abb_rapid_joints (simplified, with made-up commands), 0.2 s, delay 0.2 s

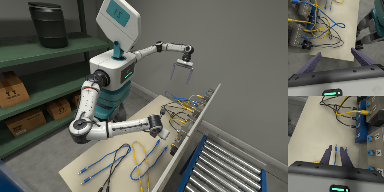R joints 78 64 -77 102 106 -69 -40, 487 -213 104, 13 51 -85, 96 -26 -1, 34. L joints 118 57 -104 83 126 -91 -63, 487 280 251, 0 -42 -91, -100 0 0, 128. Torso joints 372. Base. Camera 502 -760 764, -22 78 -59, 92 36 14
T_ROB_R: MoveAbsJ [78.2,63.5,-77.0,101.6,105.7,-68.9,-40.4], v10, fine, tool0;
T_ROB_R: g_MoveTo 34.1;
T_ROB_L: MoveAbsJ [118.4,57.5,-104.1,82.5,126.1,-91.0,-62.9], v10, fine, tool0;
T_ROB_L: g_MoveTo 128.0;
Set_torso [371.6];
Set_base [0.0,0.0,0.0];

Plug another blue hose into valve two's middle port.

T_ROB_R: MoveAbsJ [76.4,61.7,-77.8,101.1,103.4,-66.2,-39.7], v40, fine, tool0;
T_ROB_L: MoveAbsJ [118.4,57.2,-104.0,82.4,125.8,-91.5,-63.7], v10, fine, tool0;
Set_base [0.2,0.0,0.0];
